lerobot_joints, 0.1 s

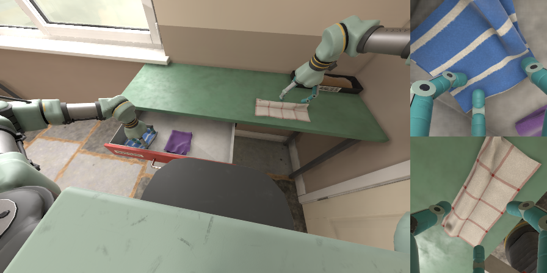R joints 112 34 -125 75 -95 76 13, 639 -280 850, 21 -1 -98, -98 0 -21, 84, tips 0 -49 147, 43 25 147, -43 25 147. L joints 78 67 -106 110 -127 78 5, 401 381 647, 0 0 -100, 95 -32 0, 55, tips 0 70 146, 22 -13 146, -10 -6 146. Torso joints 221. Base. Head 10 56. Camera 95 13 1244, 55 10 -83, 17 -98 0
{"right_j1.pos": 111.8, "right_j2.pos": 33.8, "right_j3.pos": -125.2, "right_j4.pos": 74.8, "right_j5.pos": -94.6, "right_j6.pos": 75.5, "right_j7.pos": 13.5, "right_grip.pos": 59, "right_thumb_x.pos": 0.0, "right_thumb_y.pos": -49.5, "right_thumb_z.pos": 147.1, "right_index_x.pos": 43.2, "right_index_y.pos": 25.1, "right_index_z.pos": 146.7, "right_middle_x.pos": -42.9, "right_middle_y.pos": 25.2, "right_middle_z.pos": 146.7, "left_j1.pos": 77.8, "left_j2.pos": 67.3, "left_j3.pos": -105.6, "left_j4.pos": 109.7, "left_j5.pos": -126.8, "left_j6.pos": 78.4, "left_j7.pos": 5.3, "left_grip.pos": 39, "left_thumb_x.pos": 0.0, "left_thumb_y.pos": 70.0, "left_thumb_z.pos": 146.4, "left_index_x.pos": 22.3, "left_index_y.pos": -13.0, "left_index_z.pos": 146.3, "left_middle_x.pos": -9.6, "left_middle_y.pos": -5.6, "left_middle_z.pos": 146.4, "t1.pos": 220.9, "forward.pos": 0.0, "left.pos": 0.0, "turn_left.pos": 0.0, "pan.pos": 10.0, "tilt.pos": 56.0}

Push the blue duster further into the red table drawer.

{"right_j1.pos": 111.7, "right_j2.pos": 33.7, "right_j3.pos": -125.2, "right_j4.pos": 74.6, "right_j5.pos": -94.5, "right_j6.pos": 75.6, "right_j7.pos": 13.3, "right_grip.pos": 59, "right_thumb_x.pos": 0.0, "right_thumb_y.pos": -49.7, "right_thumb_z.pos": 147.1, "right_index_x.pos": 43.5, "right_index_y.pos": 25.4, "right_index_z.pos": 146.7, "right_middle_x.pos": -43.2, "right_middle_y.pos": 25.5, "right_middle_z.pos": 146.7, "left_j1.pos": 77.3, "left_j2.pos": 67.1, "left_j3.pos": -105.7, "left_j4.pos": 109.3, "left_j5.pos": -126.8, "left_j6.pos": 77.9, "left_j7.pos": 5.4, "left_grip.pos": 39, "left_thumb_x.pos": 0.0, "left_thumb_y.pos": 69.9, "left_thumb_z.pos": 146.5, "left_index_x.pos": 22.6, "left_index_y.pos": -13.6, "left_index_z.pos": 147.0, "left_middle_x.pos": -10.0, "left_middle_y.pos": -5.9, "left_middle_z.pos": 146.7, "t1.pos": 220.7, "forward.pos": -0.2, "left.pos": 0.0, "turn_left.pos": 0.0, "pan.pos": 10.0, "tilt.pos": 56.0}
